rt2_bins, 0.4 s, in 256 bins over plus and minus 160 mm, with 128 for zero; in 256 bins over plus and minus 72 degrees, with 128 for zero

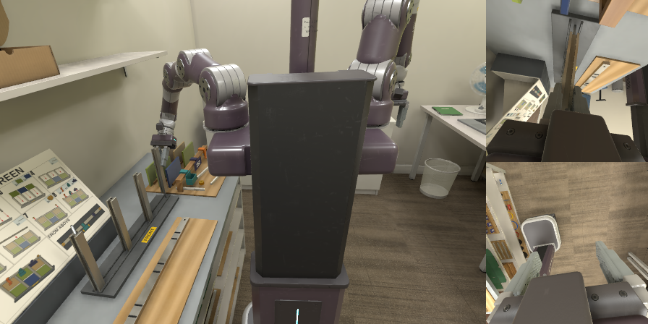R 297 -354 333, 0 0 -100, 0 -100 0, 94. L 303 520 181, -69 8 -72, -11 -99 0, 19. Base. Camera -644 83 683, 88 8 -47, 6 -100 -5

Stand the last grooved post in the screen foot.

0 128 128 128 128 128 128 0 128 128 106 128 128 128 255 128 128 128
